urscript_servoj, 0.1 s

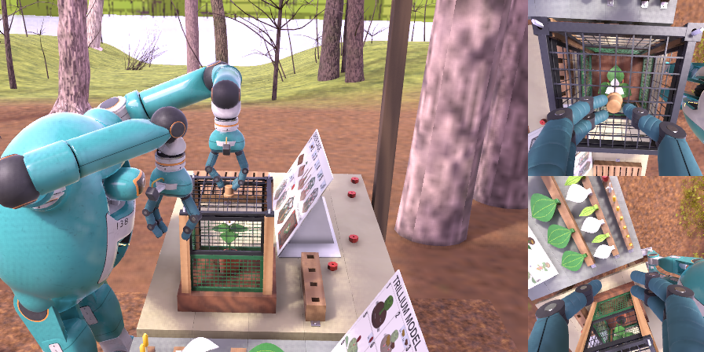R joints 123 91 -88 113 -62 98 58, 376 -304 344, 0 0 -100, -99 17 0, 40, tips 0 -29 145, 12 28 146, -12 28 147. L joints 117 46 -74 97 -69 93 -92, 418 26 313, 2 -3 -100, -99 -16 -2, 20, tips 0 18 145, 12 -19 147, -12 -18 146. Torso joints 473. Base. Camera 744 -1393 974, -15 90 -40, 99 17 2
servoj([2.1538, 1.5948, -1.5281, 1.9698, -1.0806, 1.7085, 1.0055]) # right
rq_move(175) # right
set_thumb([0.000, -0.029, 0.145]) # right
set_index([0.012, 0.028, 0.146]) # right
set_middle([-0.012, 0.028, 0.147]) # right
servoj([2.0339, 0.7967, -1.2843, 1.7013, -1.2046, 1.6249, -1.6085]) # left
rq_move(215) # left
set_thumb([0.000, 0.018, 0.145]) # left
set_index([0.012, -0.019, 0.147]) # left
set_middle([-0.012, -0.018, 0.146]) # left
set_torso([0.473])
set_base([0.000, 0.000, 0.0000])

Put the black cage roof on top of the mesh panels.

servoj([2.1531, 1.5935, -1.5286, 1.9690, -1.0809, 1.7079, 1.0056]) # right
set_index([0.012, 0.027, 0.146]) # right
servoj([2.0545, 0.8072, -1.2674, 1.6862, -1.1816, 1.6550, -1.6178]) # left
rq_move(173) # left
set_thumb([0.000, 0.029, 0.145]) # left
set_index([0.012, -0.029, 0.147]) # left
set_middle([-0.012, -0.028, 0.147]) # left
set_base([0.000, 0.000, 0.0002])
